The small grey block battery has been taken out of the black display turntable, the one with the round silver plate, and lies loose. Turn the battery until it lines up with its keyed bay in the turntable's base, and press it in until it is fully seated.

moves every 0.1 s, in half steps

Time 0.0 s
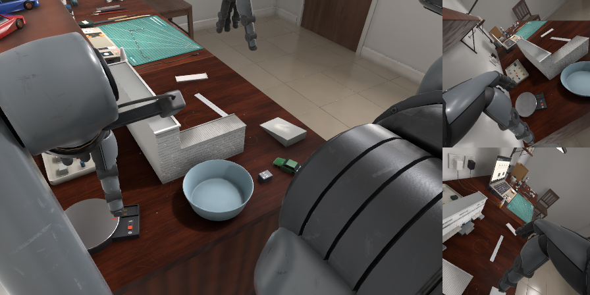C541 R511568427499600500447499585096t517487622i529606624m506607625r482607621e613538414 L462579325500600500553500415096t517513622i529394623m506393625r482393621e497603263

hold
Lm500502500
Lm500519499r501511501
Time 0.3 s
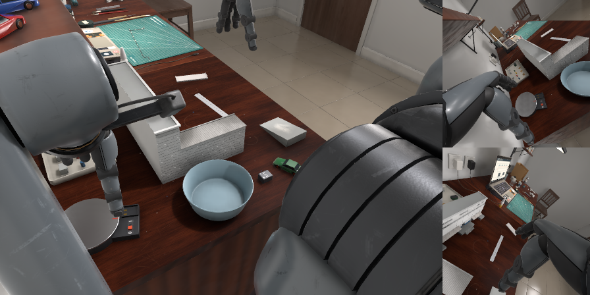C541 R511568427499600500447499585096t517487622i529606624m506607625r482607621e613538414 L462579325500600500553500415096t517513622i529394623m506394625r482393621e497603263

Lm500544486r504542495
Li500501500m500556464r505563468
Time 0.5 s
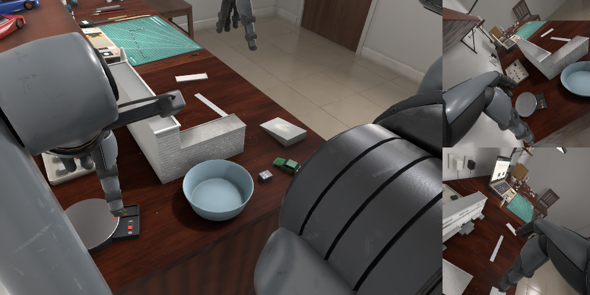C541 R511568427499600500447499585096t517487622i529606624m506607625r482607621e613538414 L462579325500600500553500415087t517513622i529394623m506425618r484421620e497603263

Lm500543457r504553450
Lm500520468r501526456
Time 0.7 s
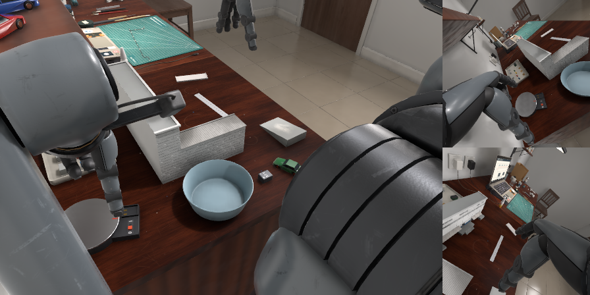C541 R511568427499600500447499585096t517487622i529606624m506607625r482607621e613538414 L462579325500600500553500415072t517513622i529395624m506454587r487459583e497603263

hold
Lm500502493r500501493
